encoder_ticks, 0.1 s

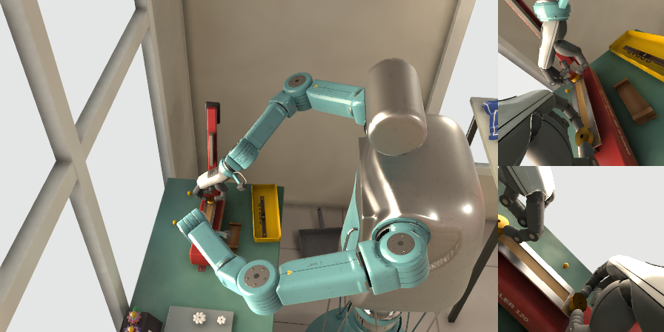R joints 77 42 -92 101 36 -62 72, 547 -175 873, 0 0 -100, 100 5 0, 9, tips 16 29 107, 18 63 107, 6 43 70. L joints 79 14 -89 64 95 -46 -32, 550 -19 874, 0 0 -100, -26 97 0, 10, tips 18 -29 107, 21 -63 109, 6 -45 62. Torso joints 320. Base. Camera 309 914 2119, 8 -71 -70, -99 -11 0
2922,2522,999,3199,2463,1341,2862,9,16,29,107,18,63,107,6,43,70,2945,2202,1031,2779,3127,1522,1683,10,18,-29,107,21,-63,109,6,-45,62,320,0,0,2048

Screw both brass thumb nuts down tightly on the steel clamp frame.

2898,2454,1030,3181,2420,1152,3069,0,19,38,103,20,52,103,6,43,67,2946,2204,1031,2783,3127,1522,1684,0,20,-40,102,21,-49,101,6,-45,62,319,0,0,2048
